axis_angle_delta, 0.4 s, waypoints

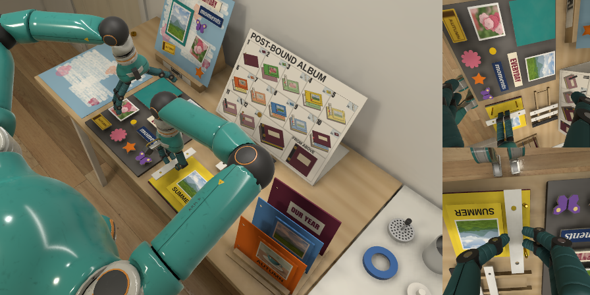R 439 52 63, 0 1 -100, 9 100 1, 18, tips 0 -19 145, 12 16 146, -12 16 146. L 505 223 170, 17 -11 -98, 93 -32 19, 126, tips 0 94 133, 12 -93 134, -12 -93 134. Base. Camera 47 -483 963, 46 41 -79, 67 -74 1

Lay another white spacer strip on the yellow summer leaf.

right position: 0.1 1.7 -0.4; rotation: 0.12 -0.74 -0.66 1.2; gripper: 0.4; thumb: 0.0 1.7 -0.7; index: 0.0 -1.4 -0.5; middle: 0.0 -1.4 -0.5
left position: 0.0 0.0 0.0; thumb: 0.0 0.0 0.0; index: 0.0 0.0 0.0; middle: 0.0 0.0 0.0
